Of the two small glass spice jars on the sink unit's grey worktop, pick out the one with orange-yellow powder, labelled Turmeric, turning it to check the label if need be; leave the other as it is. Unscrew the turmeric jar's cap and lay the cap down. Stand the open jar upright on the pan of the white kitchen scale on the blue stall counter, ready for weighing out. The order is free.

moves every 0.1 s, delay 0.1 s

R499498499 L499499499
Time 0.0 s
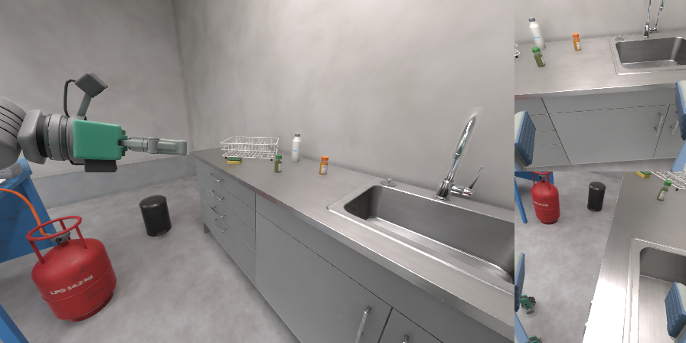C520 R612522299434541563570505571116e662542193 L462517331577522560563486424116e347530266 E512520

B502502500
B507506500
B515513500
B523520500
B530526500
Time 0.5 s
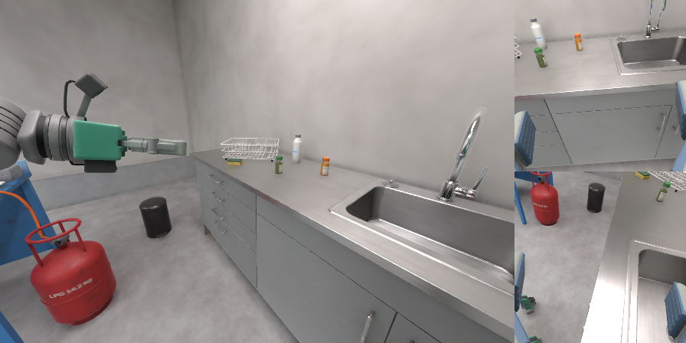C520 R611522299434541563571505571116e661542193 L462516332577522560564487424116e346530266 E512520

B536531500
B542535500
B546538500
B549541500
B552543500
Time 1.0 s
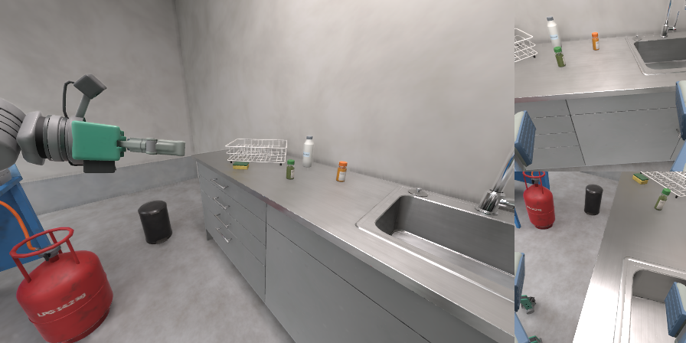C520 R611522299434541563570505571116e663542191 L462517332577522560564486424116e347531263 E512520

B553545500
B554545500
R499499499 B552544500
B550542500
B547540500
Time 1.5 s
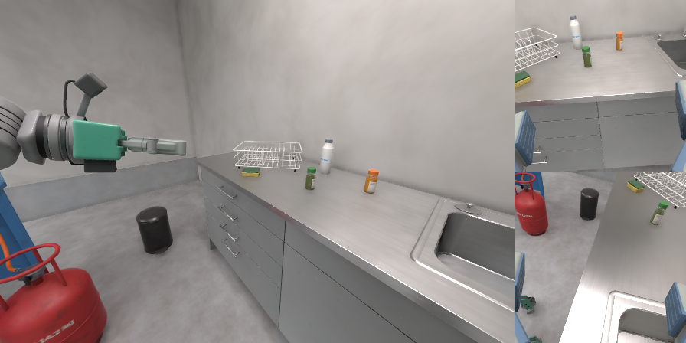C520 R611522299434542563570505571116e664542190 L462517332577522560563486424116e348530263 E512520

B543536500
B538532500
B532527500
B525521500
B517515500
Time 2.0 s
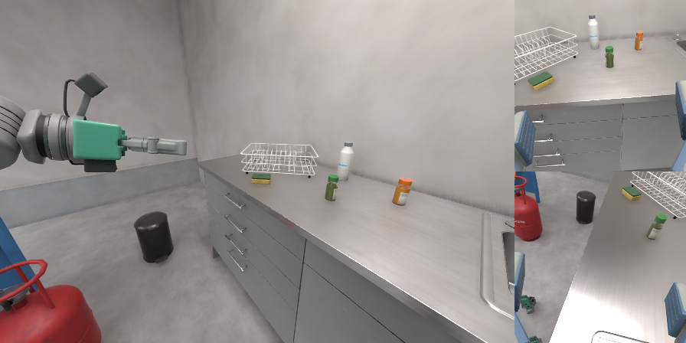C520 R612522298434542563570505571116e664542191 L462517331577522560563486424116e348530264 E512520

B510508500
hold
hold
hold
hold
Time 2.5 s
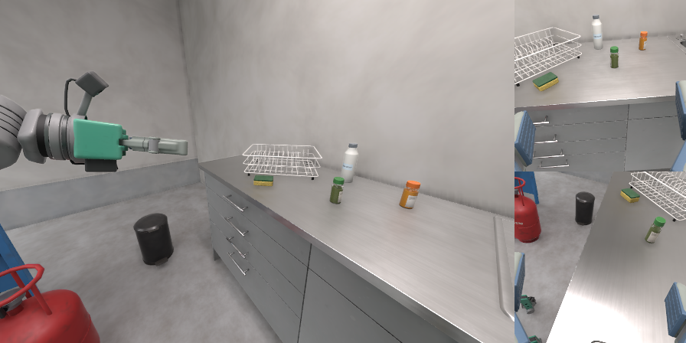C520 R612522298434541563570505571116e663543193 L463517331577522560563486424116e347529267 E512520

hold
hold
hold
hold
hold
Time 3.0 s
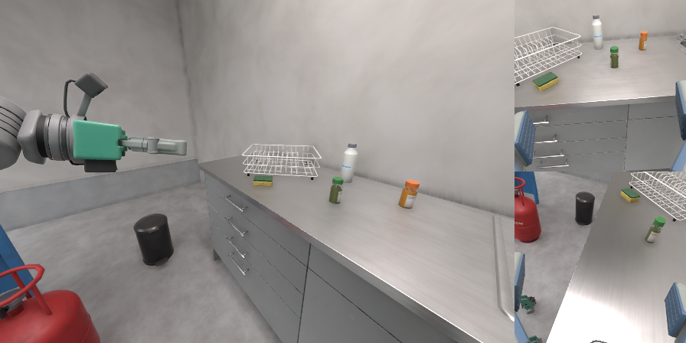C520 R612522299434541563570505571116e662542193 L462517332577522560563486424116e347530266 E512520

R505504510501502500463
R511510522502505500500
R516516534503508501500
R519520541503510501500
R522521544504511501500
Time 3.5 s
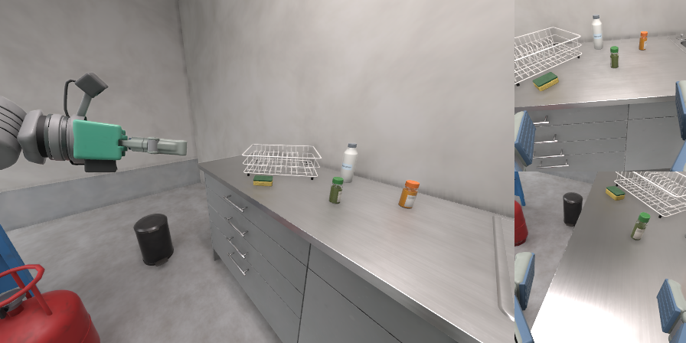C520 R617528310439539569576504565094e662541195 L462517332577522560563486424116e347530267 E512520

R523521545504511501500
R523522545504511501500
R523522546504511501500
R523522546505511501500e498489529
R523522546505511500500e498494531
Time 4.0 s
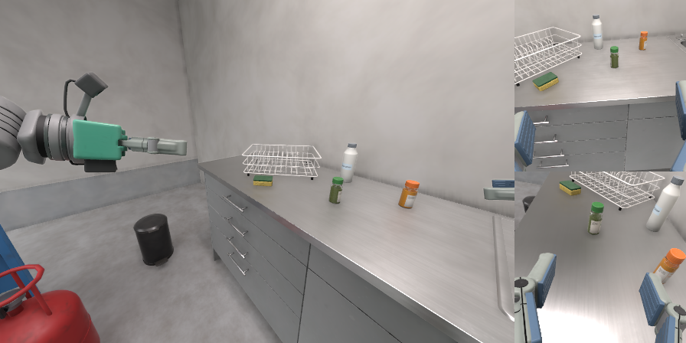C520 R629540335452533581587502550079e662533205 L462517331577522560563486424116e347530266 E512520

R523522545504512500500e497496534
R522521545504512501500
R522521546504511501500
R523521546504511501500
R522521544504511501500
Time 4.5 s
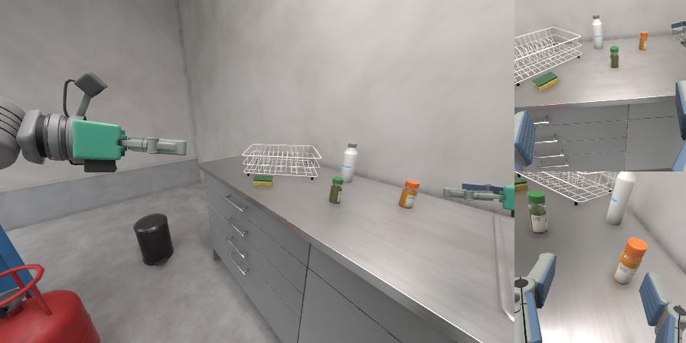C520 R641553359469527591595500533079e660532223 L462517331577522560563486424116e347530266 E512520

R521519541504511501500
R517515533504509501500
R512510524503506500500
R506504512502504500500
hold
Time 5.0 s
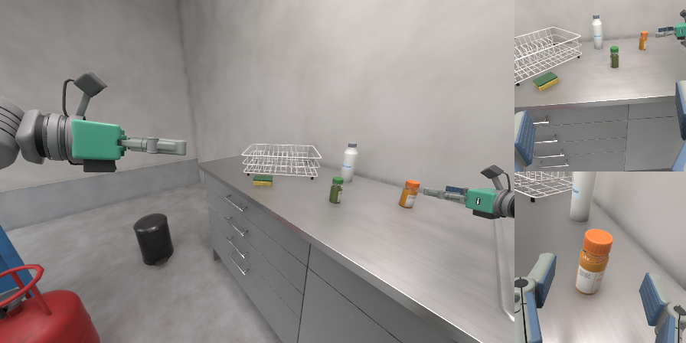C520 R650562377482521596598500519079e656540240 L462517331577522560563486424116e346530266 E512520

hold
R499498499
R499500501500500500493
R496509507
R492518514500500500488
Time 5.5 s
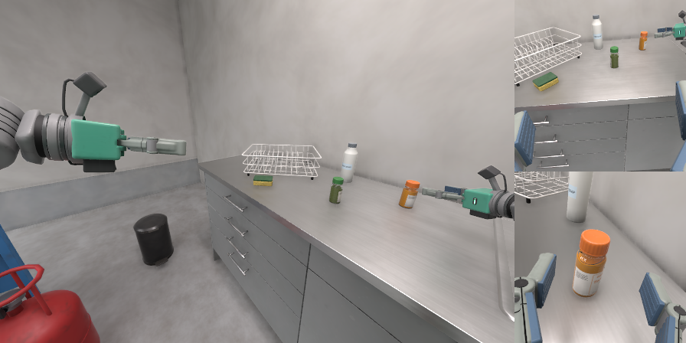C520 R650563378483521596598500517079e655540241 L462517331577522560563486424116e346530266 E512520

R490524520
R490523524
R492517525
R493511524
R494507522
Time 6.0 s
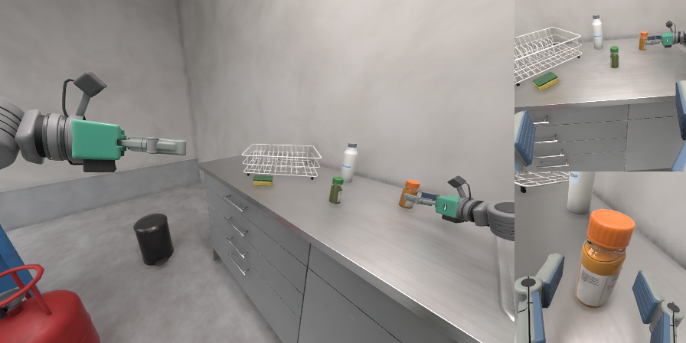C520 R646574390483521596598500518067e650550253 L462517331577522560563486424116e346530266 E512520

R495505518
R498501509
hold
R500497498
R499498499500500500460
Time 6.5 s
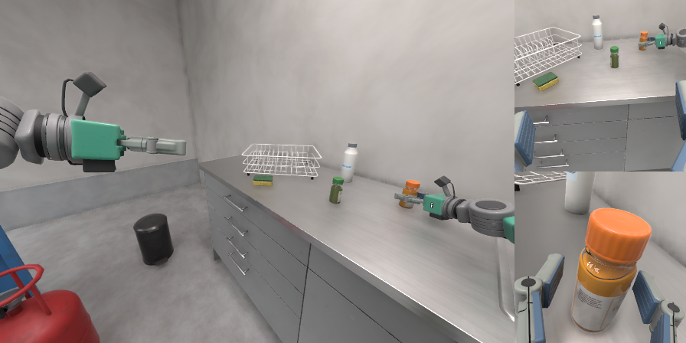C520 R645577397483521596598500517067e644554260 L462517331577522560563486424116e347530266 E512520

R499498499500500500460
R499498499500500500460
hold
R500498499500500500460
R500498499500500500460
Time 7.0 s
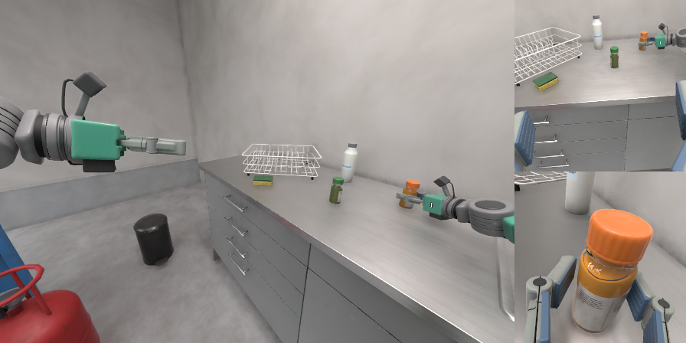C520 R645577397483521596598500517039e644553261 L462517331577522560563486424116e347530266 E512520

R500498499500500500490
R499498499500500500490
R499496499500500500490
R500487499
R500477498e500490502
R500471498
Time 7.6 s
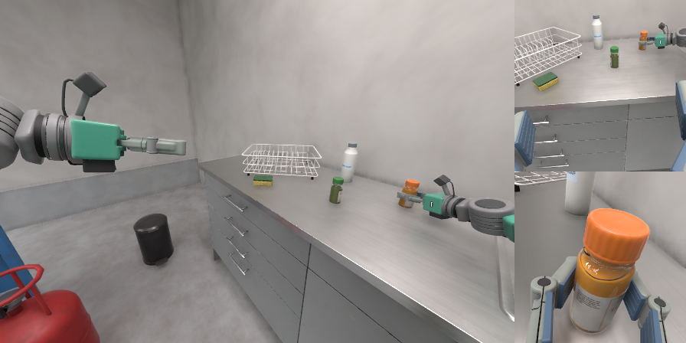C520 R645575397483521596598500517039e644552261 L462517331577522560563486424116e346530266 E512520

R500472498
R500481499
hold
hold
R500498498
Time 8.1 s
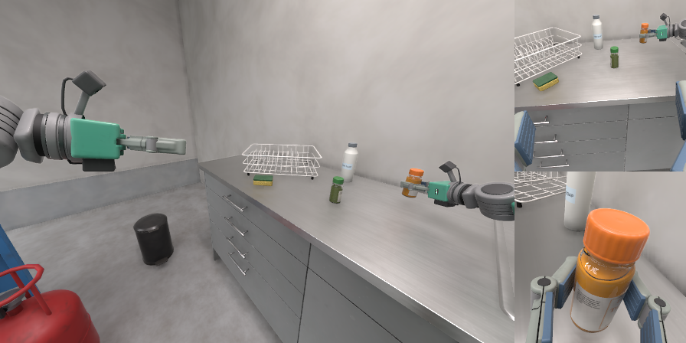C520 R645565397483521596598500517039e645545260 L462516331577522560563486424116e347530266 E512520

hold
R498497497
R489497491501498500500
R477496484501496500500
R467495475500495500500
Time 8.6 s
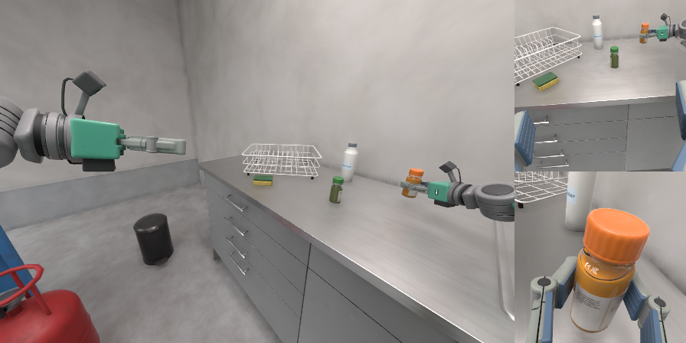C520 R643565395482521596598500518039e646545258 L462516331577522560563486424116e347530266 E512520

R459493470500493500500
R455494467500492500500
R453494467500492500500
R453494467500492500500
R453494467500492500500
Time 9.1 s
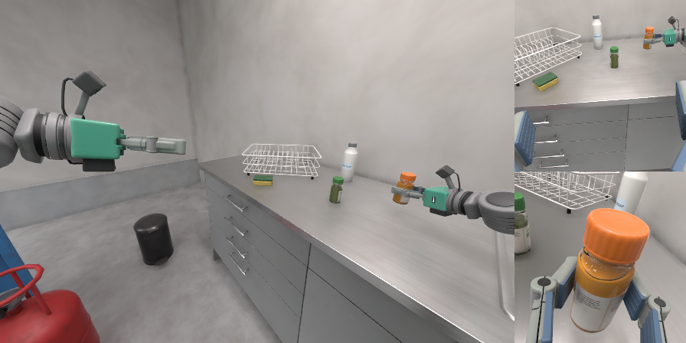C520 R622563380471520594596500529039e652537247 L462516331577522560563486424116e347530266 E512520

R453494467500492500500
R453494467500492500500
R453494467500492500500
R453494467500492500500
R453494467500492500500e497482497
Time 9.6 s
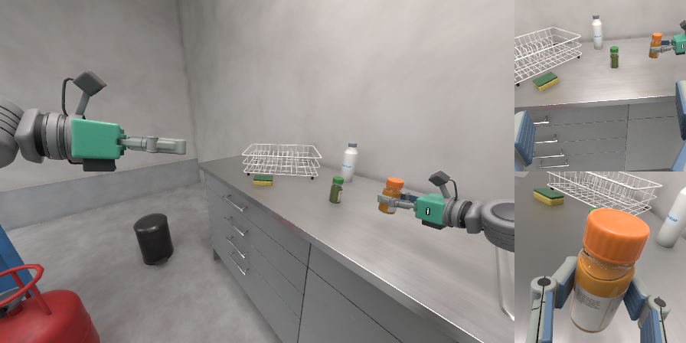C520 R598561363459520589591500542039e654530240 L462516331577522560563486424116e347530266 E512520

R453494467500492500500e496482499
R453493467500492500500e496486501
R454494467500492500500e496488502
R455494467500492500500e494488504
R454495466500492500500e492487507
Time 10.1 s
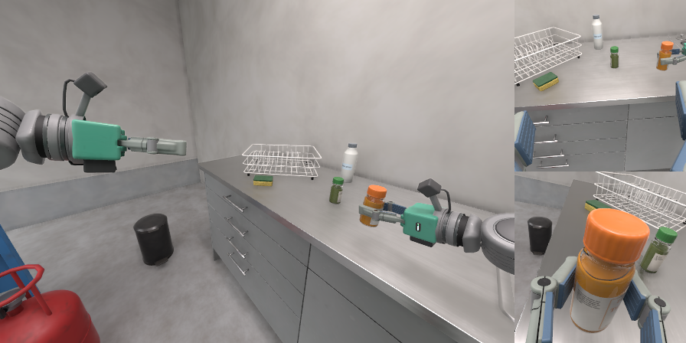C520 R573559346447520582584500554039e653521239 L462517331577522560563486424116e347530266 E512520

R454494466500492500500e491487509
R455494467500493500500e490488512
R457495468500493500500
R460495470500493500500
R468496476500494500500
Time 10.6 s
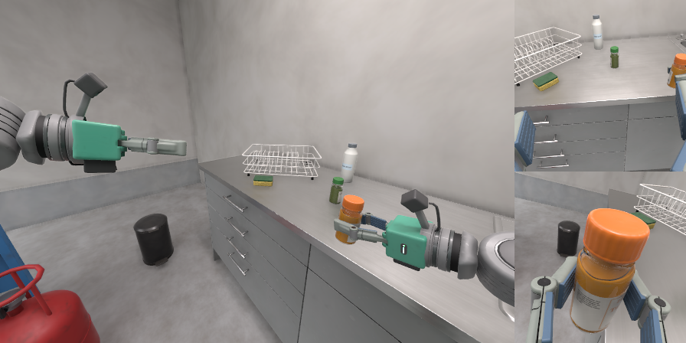C520 R549558328437521575576500565039e648514243 L462517331577522560563486424116e347530266 E512520

R477496483500496500500
R488497490
R497498496500499500500
hold
hold
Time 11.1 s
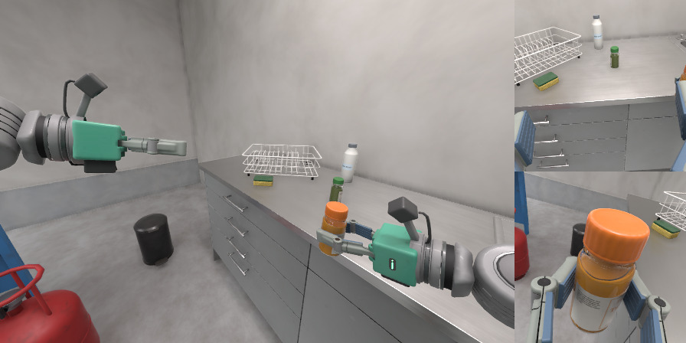C520 R538557321432521570572500569039e644510247 L462517331577522560563486424116e347530266 E512520

hold
hold
R501497498
hold
hold
R501498498
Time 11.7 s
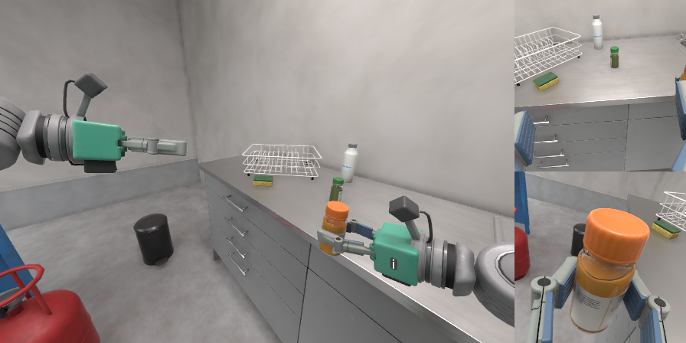C520 R539556321432521570572500570039e644510247 L462517331577522560563486424116e347530266 E512520

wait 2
E507500
E528502
E560504
E594507
E622508
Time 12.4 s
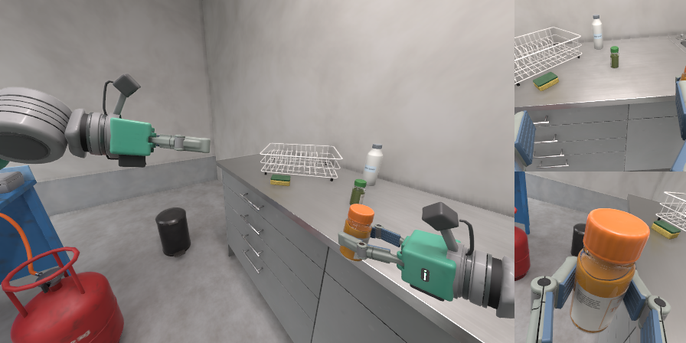C520 R552556314443521579581500559039e646510226 L478517336585522548552486416116e354530288 E521520

E639510
E644510
E636509
E615508
E584506
